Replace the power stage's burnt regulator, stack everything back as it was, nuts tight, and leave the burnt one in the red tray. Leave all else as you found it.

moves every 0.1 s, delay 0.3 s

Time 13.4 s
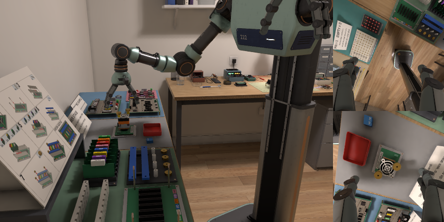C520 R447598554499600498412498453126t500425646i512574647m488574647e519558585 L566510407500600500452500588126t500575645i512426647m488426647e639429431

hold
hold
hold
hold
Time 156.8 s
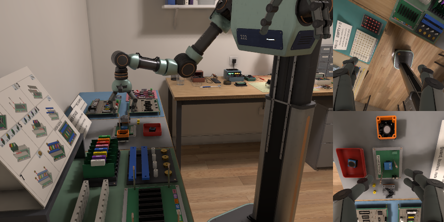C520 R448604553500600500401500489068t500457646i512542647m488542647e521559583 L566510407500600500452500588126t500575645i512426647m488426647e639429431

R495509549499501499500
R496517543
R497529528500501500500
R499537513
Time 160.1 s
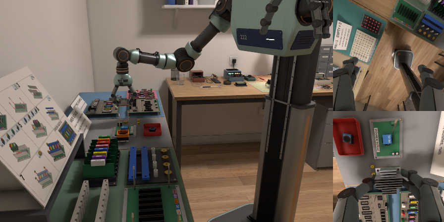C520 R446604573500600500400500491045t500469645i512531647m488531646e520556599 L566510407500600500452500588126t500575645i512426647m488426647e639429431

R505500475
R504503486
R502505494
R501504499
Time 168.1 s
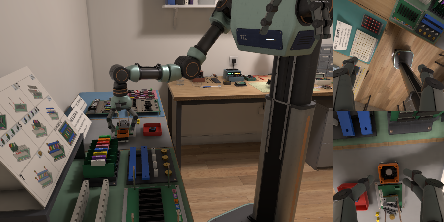C520 R451617525501600500400501493064t500459646i512540647m488540647e522558560 L566510407500600500452500588126t500575645i512426647m488426647e639429431

R501508501t500505500i500495500m500495500
R501510501t500505500i500495500m500495500
R500508501t500505500i500495500m500495500
Rt500505500i500495500m500495500
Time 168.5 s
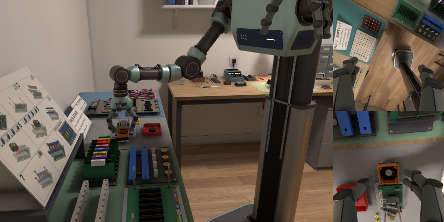C520 R451618525500600500400500493061t500461646i512538647m488538647e522558560 L566510407500600500452500588126t500575645i512426647m488426647e639429431

Rt500505500i500495500m500495500
R501499501t500505500i500495500m500495500
Rt500500499i500494500m500499500
Rt500503499i500498499m500498499
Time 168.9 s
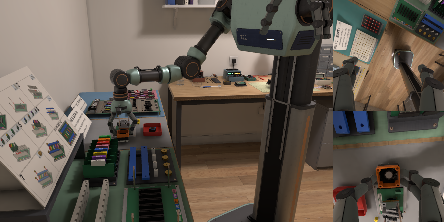C520 R451621525500600500400500493049t500466646i512533647m488533647e522558560 L566510407500600500452500588126t500575645i512426647m488426647e639429431

Rt500507499i500496499m500495499
R500494501t500511498i500495499m500494499
R500487501i500494499m500494499
R501475501t500510498i500493499m500493499
R501466502i500492498
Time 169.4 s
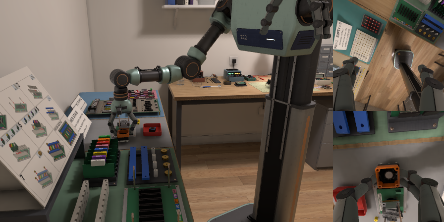C520 R451621525500600500400500493047t500467645i512531647m488531646e522558560 L566510407500600500452500588126t500575645i512426647m488426647e639429431

R500461507500499500500
R499463514
R497473526
R496486536
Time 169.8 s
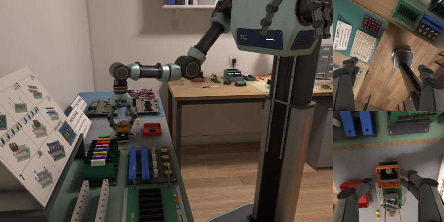C520 R451612525500600500400500493046t500468645i512531647m488531647e522558561 L566510407500600500452500588126t500575645i512426647m488426647e639429431

R495495543
R495498544500499500500
R496499539
R497501531
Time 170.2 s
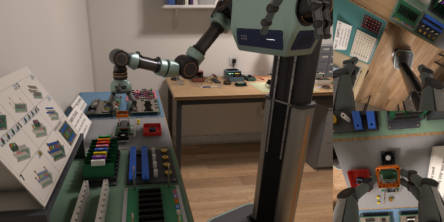C520 R450601534500600500400500492046t500468645i512531647m488531647e521558568 L566510406500600500452500588126t500575645i512426647m488426647e639429431

R498504519
R499506509
hold
R501501501
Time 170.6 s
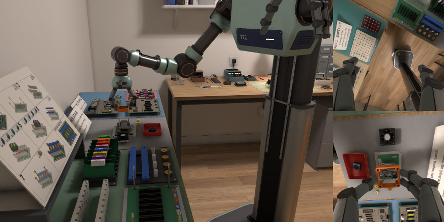C520 R448601551500600500400500491046t500468645i512531647m488531647e520559581 L566510407500600500452500588126t500575645i512426647m488426647e639429431

hold
hold
R501500500
R500501500
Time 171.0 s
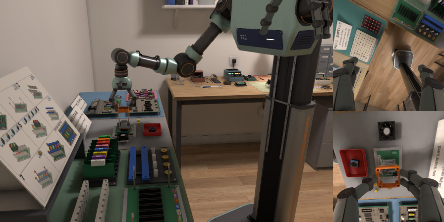C520 R448603553500600500400500491046t500468645i512531647m488531647e520559583 L566510407500600500452500588126t500575645i512426647m488426647e639429431

R500502500
R500502501
R501502501
R501502501
R501503500
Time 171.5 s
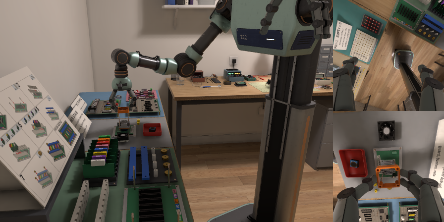C520 R448604553500600500400500491046t500468645i512531647m488531647e520559583 L566510407500600500452500588126t500575645i512426647m488426647e639429431

R501504500
R501504501
R501504501
R501504501
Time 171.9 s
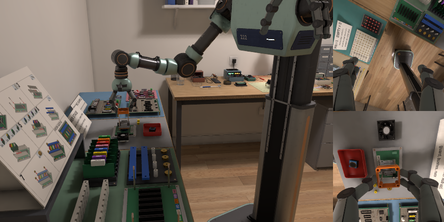C520 R448605553500600500400500491046t500468645i512531647m488531647e521559583 L566510407500600500452500588126t500575645i512426647m488426647e639429431

R501504501
R501504501
R501505500
R501505500
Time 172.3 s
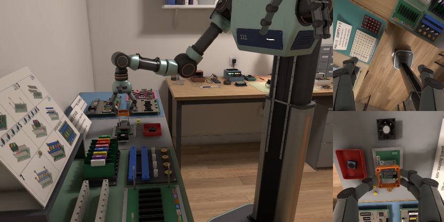C520 R448607553500600500400500491046t500468645i512531647m488531647e521560582 L566510407500600500452500588126t500575645i512426647m488426647e639429431

R501505501
R501505501
R501504501
R501504500
